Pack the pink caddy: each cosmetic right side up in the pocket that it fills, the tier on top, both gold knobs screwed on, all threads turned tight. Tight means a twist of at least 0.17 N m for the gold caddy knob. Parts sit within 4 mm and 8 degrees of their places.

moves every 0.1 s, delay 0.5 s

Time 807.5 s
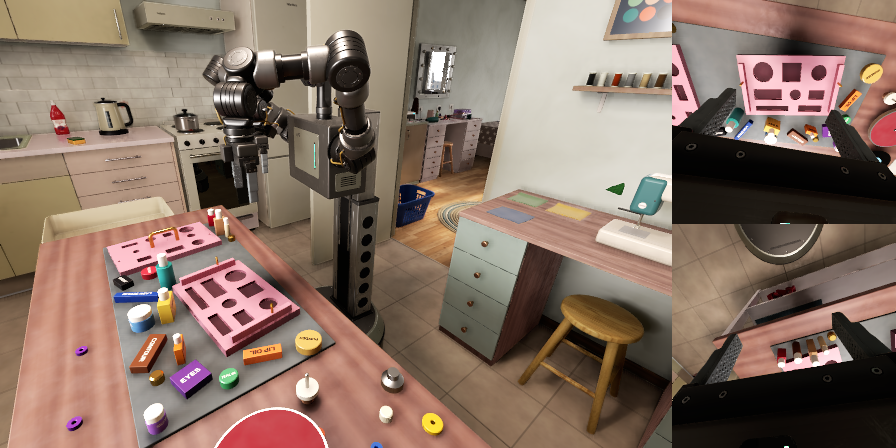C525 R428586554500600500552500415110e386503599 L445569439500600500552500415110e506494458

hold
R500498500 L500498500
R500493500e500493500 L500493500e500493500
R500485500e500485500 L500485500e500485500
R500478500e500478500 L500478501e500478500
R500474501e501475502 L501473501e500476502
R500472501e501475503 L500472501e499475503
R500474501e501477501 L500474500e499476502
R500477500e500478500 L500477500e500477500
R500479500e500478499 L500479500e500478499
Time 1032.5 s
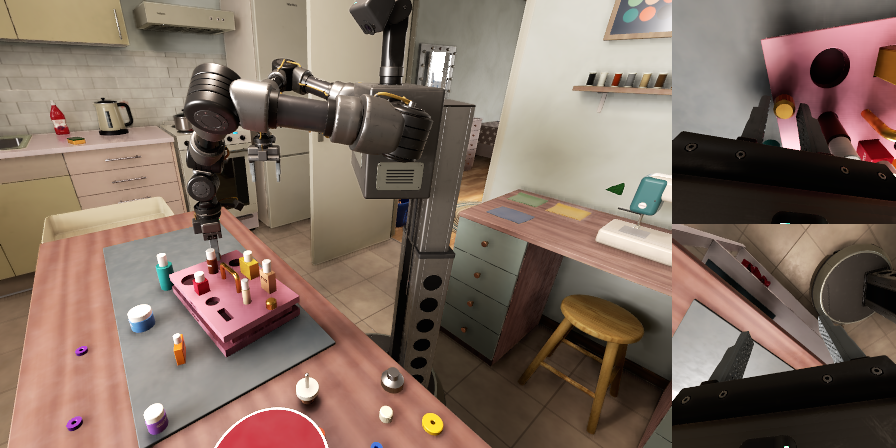C525 R435595544500600500600500505080e450503599 L414622452500600500539500408033e444512414

L504493460500481500500
L504496458500480500500
L505500459500480500500e511506463
L505501460500480499500e511510463
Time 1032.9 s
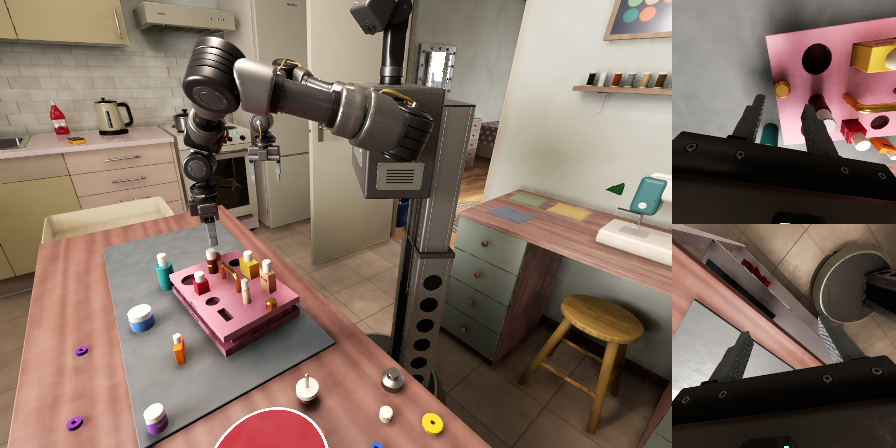C525 R436595544500600500600500505080e450503599 L415608450500600500542500409045e447502410

L505502459500480499500e512510465
L504502460500480500500e513511466
L505504459499480500500e515514465
L505504460499480500500
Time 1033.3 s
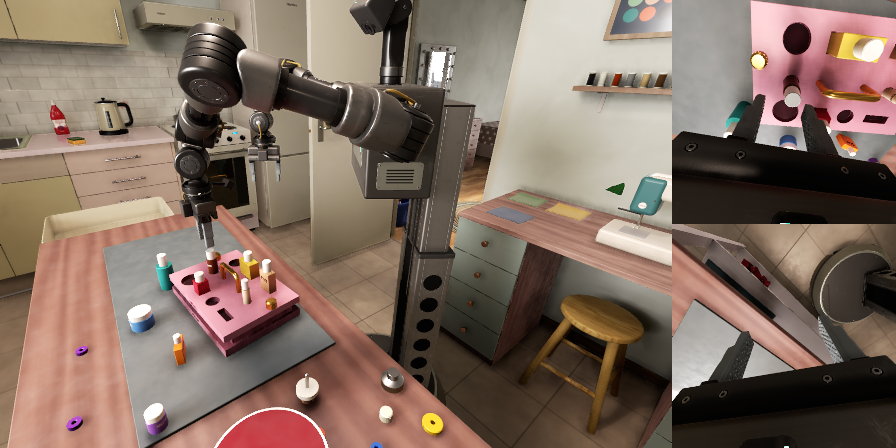C525 R435595544500600500600500505080e450503599 L416604436499600501563501422045e451499397

L505505460500480500500
L504505460500480500500
L504506460500480500500e517514472
L504506460499480500500e517517473
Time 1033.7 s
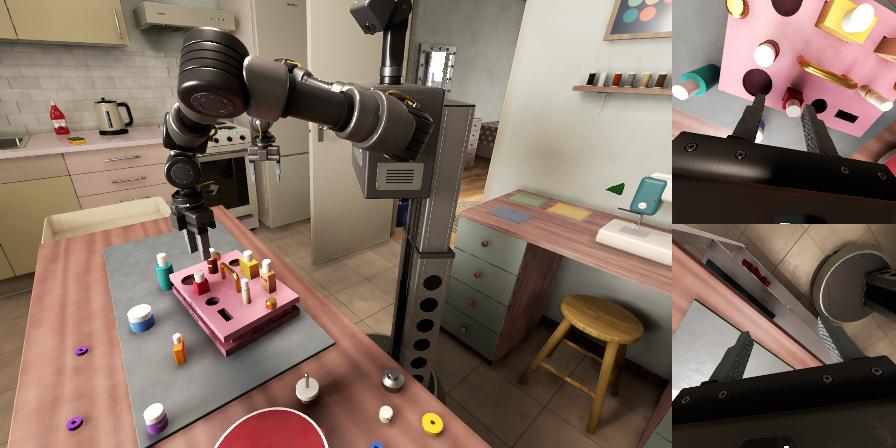C525 R435595544500600500600500506080e450503599 L418604420500600501582501443045e455503382

L505507460500480500500e517514476
L505508459500480500500
L505508459500480500500
L505508460499480500500
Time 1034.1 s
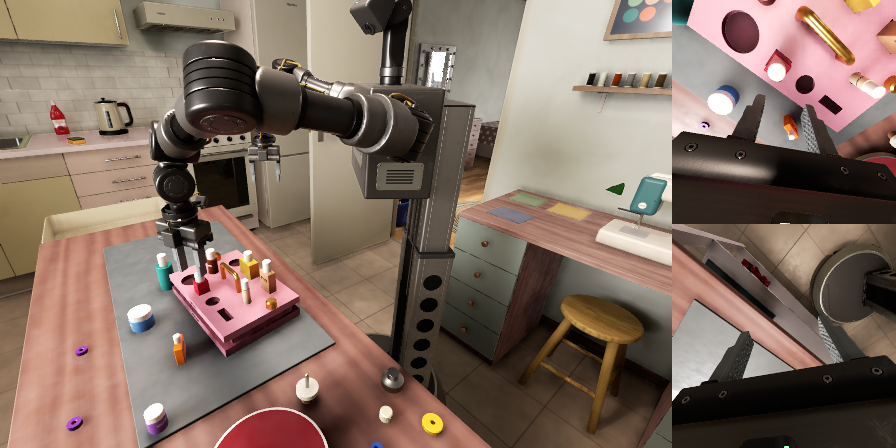C525 R435595544500600500600500506080e450503599 L419606404500600501595500467045e462507370

L504509460499480500500
L504510459500480500500
L504510459500480500500
L505511460500480500500
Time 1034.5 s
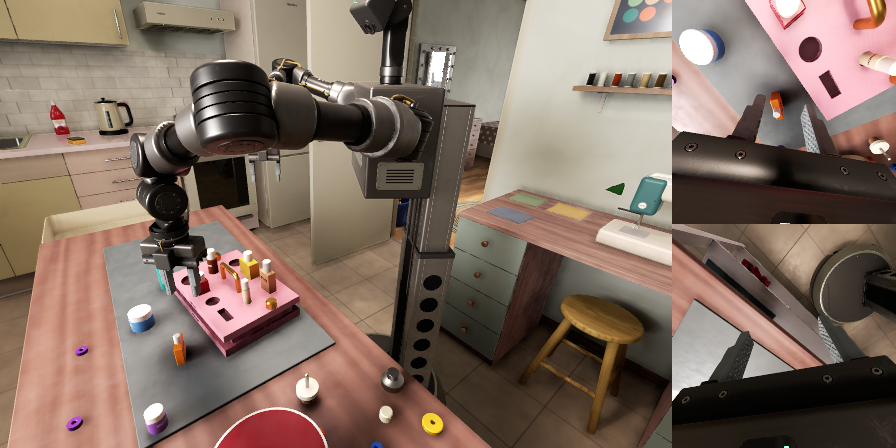C525 R435595544500600500600500505080e450503599 L421609386500600501600500498045e470513358

L505511461499481500500
L505512460499481500500e511515490
L504514459499480500500
L504516461500480501500
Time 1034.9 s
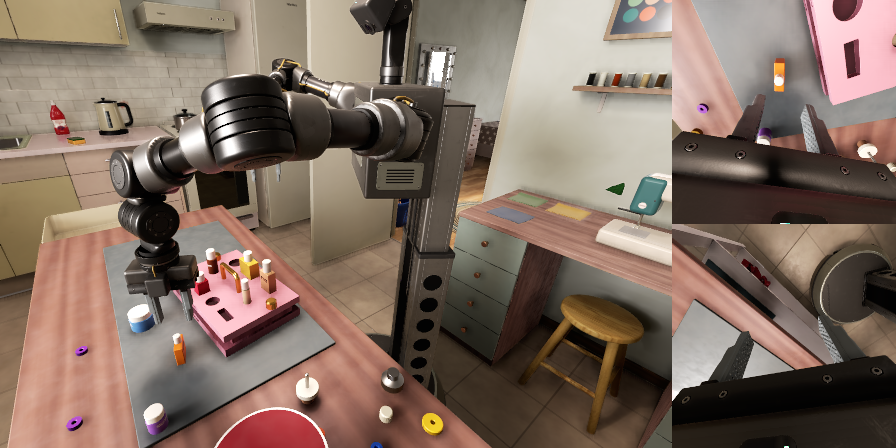C525 R435595544500600500600500505080e450503599 L422613371500600500597500522045e474516354

L503517465500482501500
L504518469500485500500
L502516480499490500500
L501512490499495500500
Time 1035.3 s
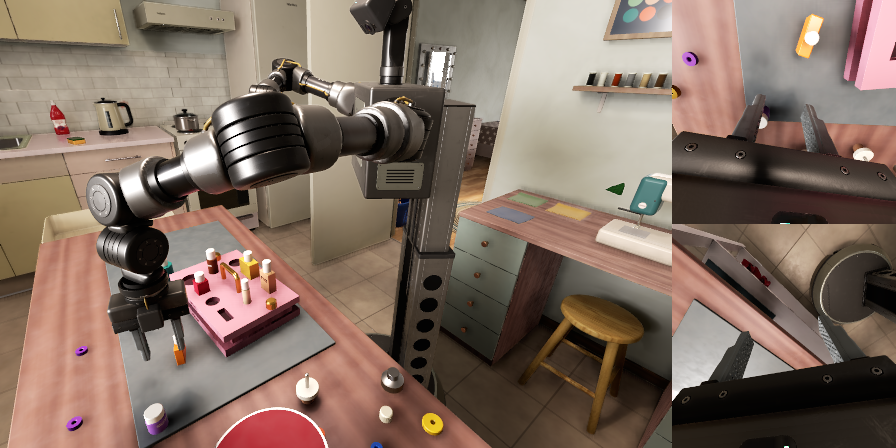C525 R435595544500600500600500506080e450504599 L424618353500600500586500551045e480523349

L500507497
hold
hold
hold
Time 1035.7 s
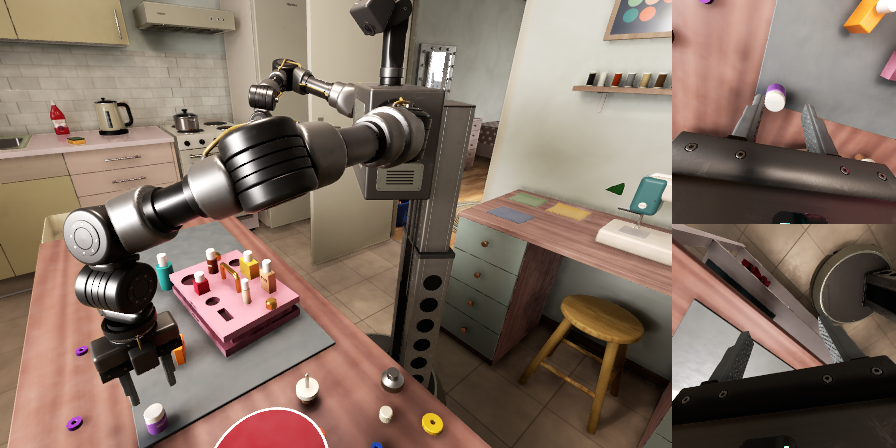C525 R435595544500600500600500505080e450503599 L426625339500600500572500570045e480528348

L500501500
L499504500
L499508500
L500511500
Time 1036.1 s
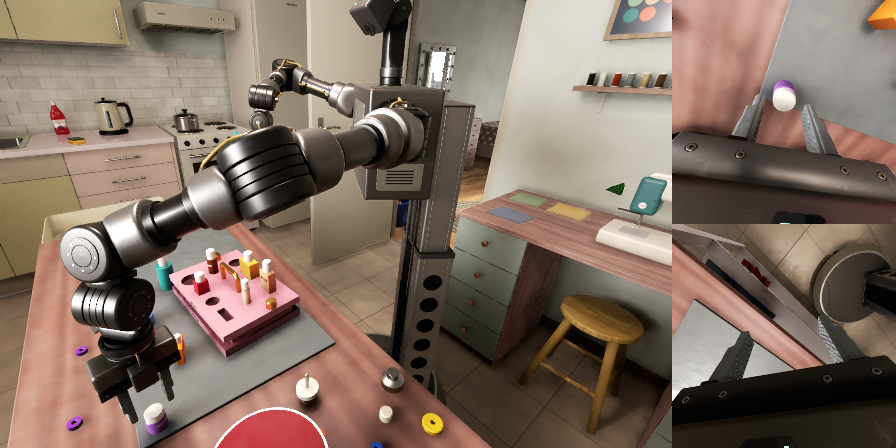C525 R435595544500600500600500505080e450503599 L426627338500600500570500572045e480530348

L500512500
L500510500
L500505500
hold
hold
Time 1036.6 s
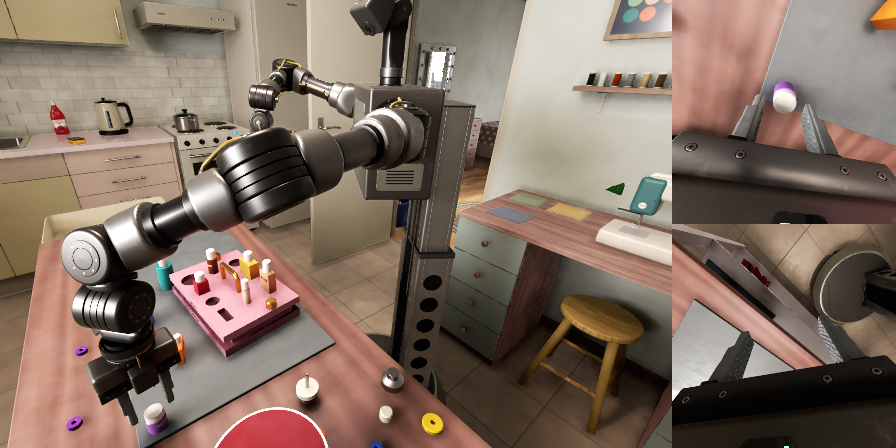C525 R435595544500600500600500505080e450503599 L425629338500600500570500571045e479531349

L500500500500500500480
hold
L500500500
hold
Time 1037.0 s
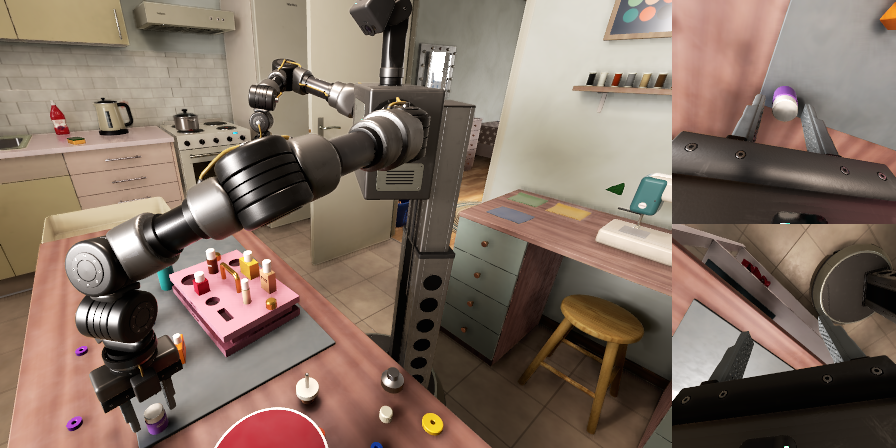C525 R435595544500600500600500506080e450503599 L425633338500600500570500571045e478533350

hold
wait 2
L500500500500499500495
L500499500
L501494500500500500500
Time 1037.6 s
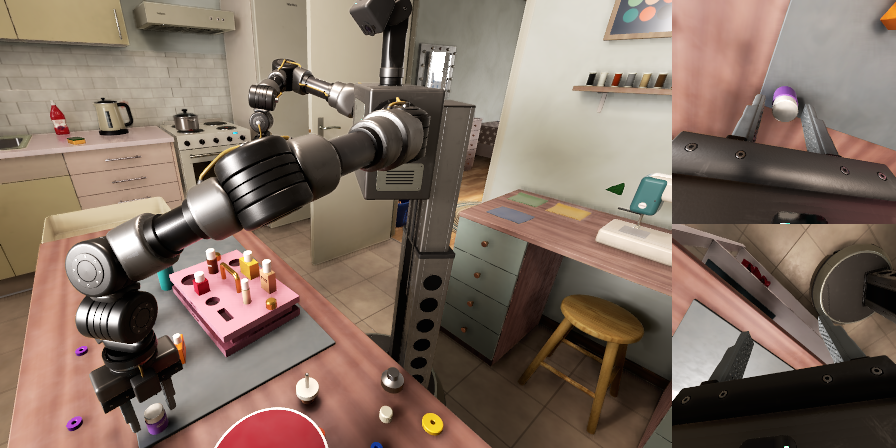C525 R435595544500600500600500505080e450503599 L425633338500600500570500571037e478533350

L501487503
L501478512
L500471524
L501470537
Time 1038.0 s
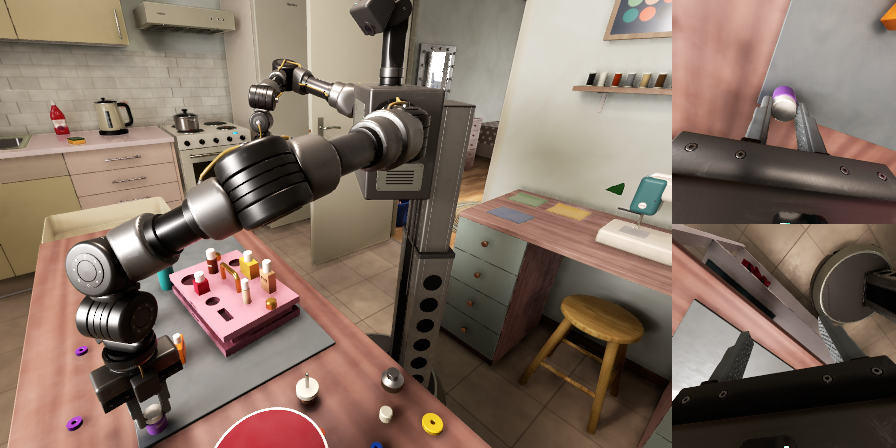C525 R435595544500600500600500505080e450503599 L425633338500600500569500572028e478533350

L502473546
L502478551
L502482553
L501485554
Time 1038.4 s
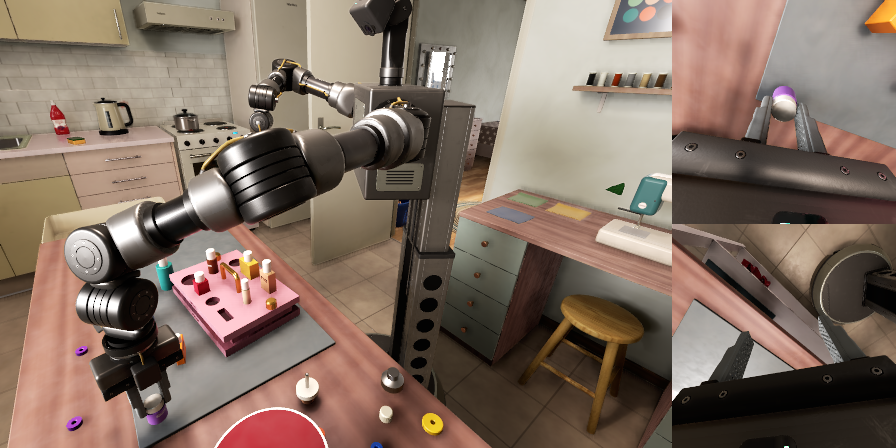C525 R435595544500600500600500505080e450503599 L426625342500600499570501572028e481528348

L502487554e487492510
L502490555e482491515
L502492556
L502496556
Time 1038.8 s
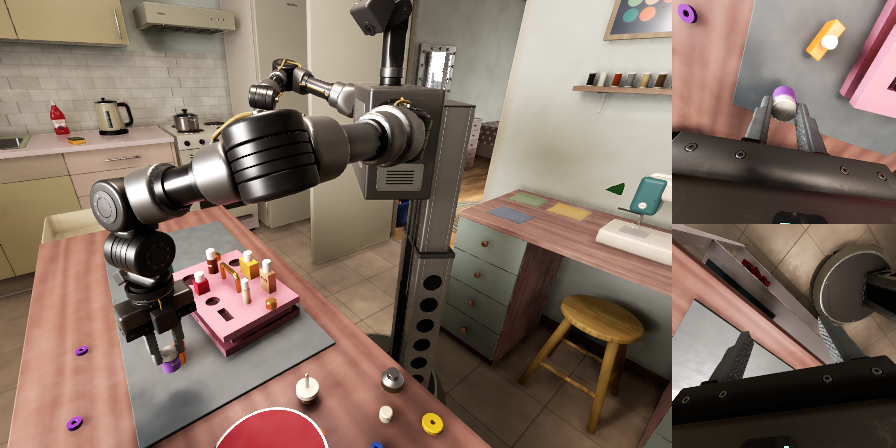C525 R435595544500600500600500505080e450503599 L426617359500600499570501572028e482524347

L501499554e476495523
L502506545e478495522
L501511535e481499520
L501513521
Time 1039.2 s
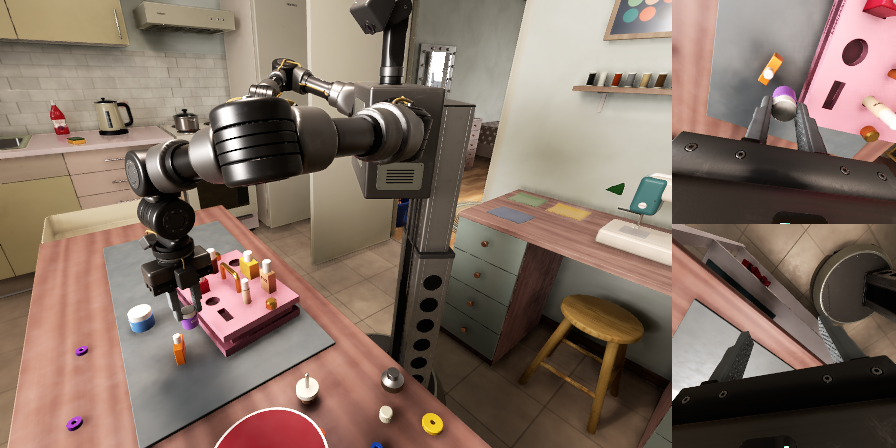C525 R435595544500600500600500505080e450503599 L428612383500600499570501572028e474520353

L500512510
hold
hold
hold
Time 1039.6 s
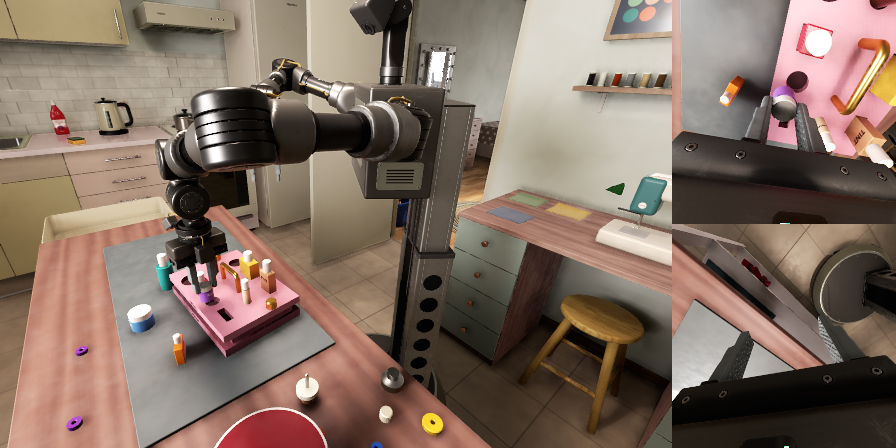C525 R435595544500600500600500506080e450503599 L428613402500600499570500572028e466519362

hold
L500500500
hold
L500501500
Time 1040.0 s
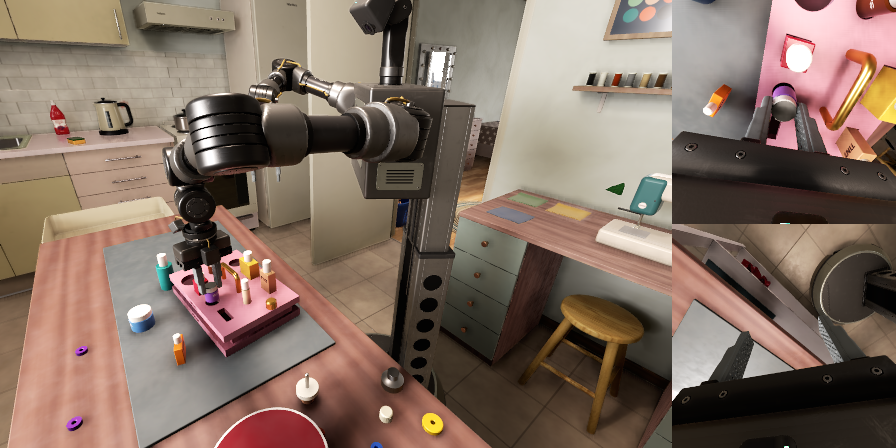C525 R435595544500600500600500506080e450503599 L428617404500600500570500572028e464521364

L500502500
L500504500
L500507500
L500508500
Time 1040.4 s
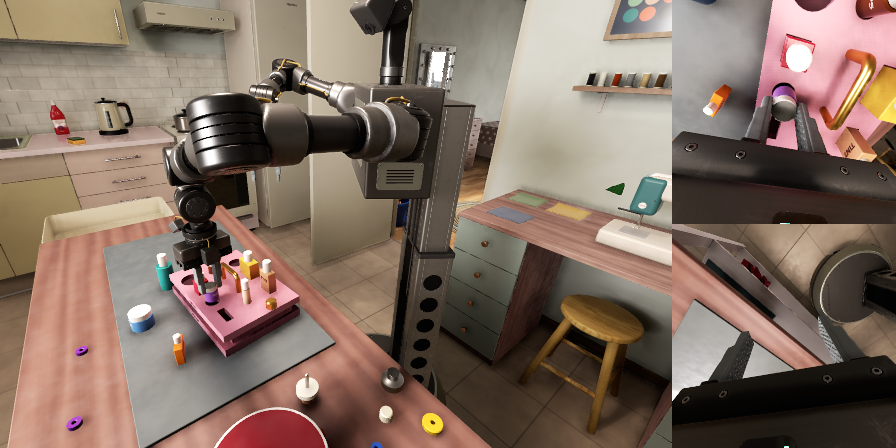C525 R435595544500600500600500505080e450503599 L428617404500600500570500572028e464521364

L500509500
L500507500
L500506500
L500504500
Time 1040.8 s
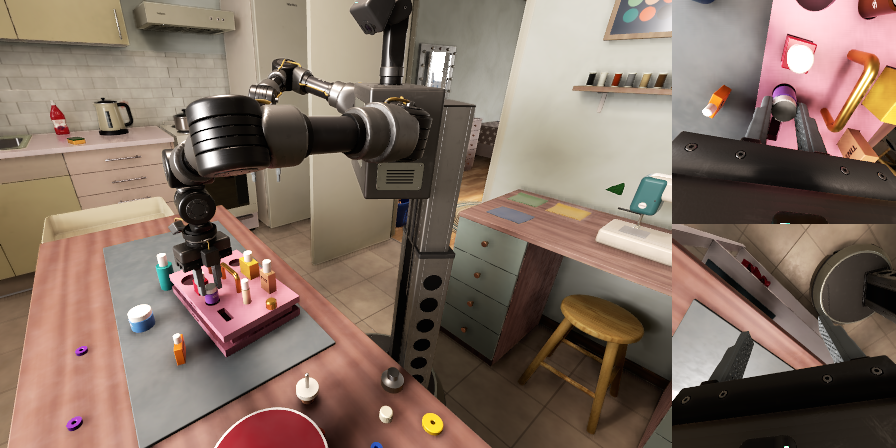C525 R435595544500600500600500505080e450503599 L428618404500600500570500572028e464521364

hold
hold
L500501500500500500510
hold
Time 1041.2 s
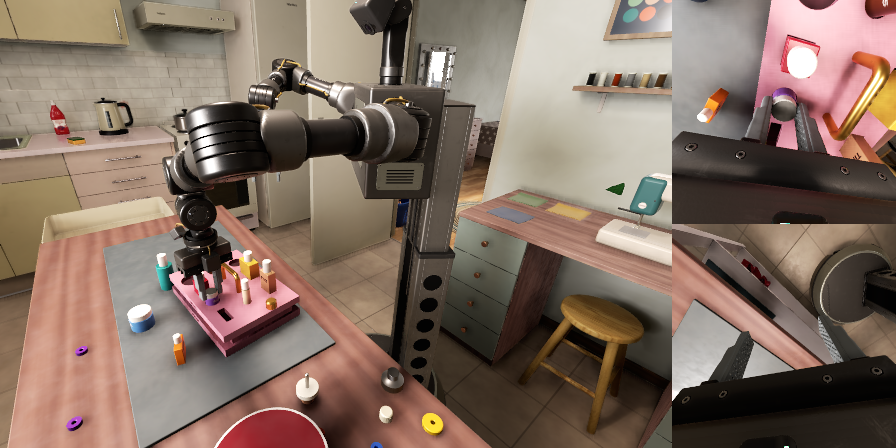C525 R435595544500600500600500505080e450503599 L428621404500600500570500572028e463524364

hold
hold
hold
hold
L501496500
